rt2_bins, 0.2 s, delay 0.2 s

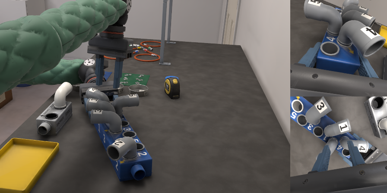R 764 -563 141, -17 -6 -98, -36 93 0, 40. L 786 -529 32, -46 -84 -28, -88 48 0, 75. Camera 189 -1194 461, 70 60 -39, 66 -75 4

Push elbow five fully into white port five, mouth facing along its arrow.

0 131 123 127 128 128 211 162 128 128 128 128 128 128 105
